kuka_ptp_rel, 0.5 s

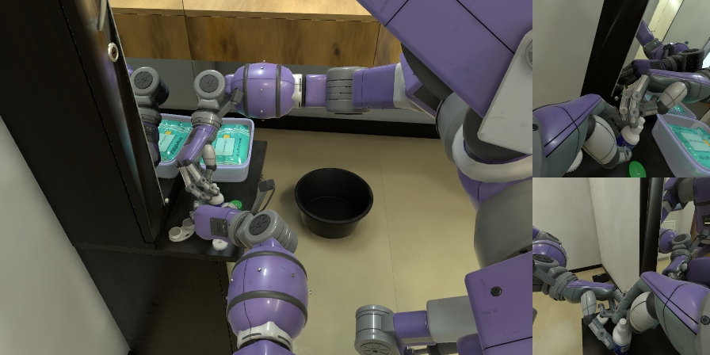R joints 74 50 -30 72 112 -84 -39, 512 -252 75, -42 46 -78, 63 77 11, 0, tips 2 61 113, 22 42 120, 7 55 125, -10 43 55. L joints 84 3 -88 89 -12 -53 137, 506 -249 34, 16 -80 -57, -98 -19 0, 23, tips 14 -29 124, 25 -68 126, 6 -66 125, -10 -43 56. Torso joints 202. Camera 314 318 661, 11 -73 -68, -99 -13 -2

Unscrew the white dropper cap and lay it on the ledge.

R: PTP_REL {A1 -8.14, A2 7.77, A3 4.66, A4 14.33, A5 -0.26, A6 13.63, A7 16.10}
R: GRIP(26.2)
R: SET_thumb({thumb_x -6.4, thumb_y -38.7, thumb_z 11.6})
R: SET_index({index_x 2.4, index_y 27.6, index_z 5.6})
R: SET_middle({middle_x 2.5, middle_y 28.3, middle_z 8.8})
R: SET_ring({ring_x 0.3, ring_y -1.5, ring_z 9.8})
L: PTP_REL {A1 1.06, A2 0.02, A3 -1.22, A4 0.00, A5 0.25, A6 -0.25, A7 1.38}
L: GRIP(8.8)
L: SET_thumb({thumb_x -0.9, thumb_y 10.0, thumb_z 5.2})
L: SET_index({index_x 0.9, index_y -4.4, index_z 1.7})
L: SET_middle({middle_x 0.0, middle_y -4.2, middle_z 1.3})
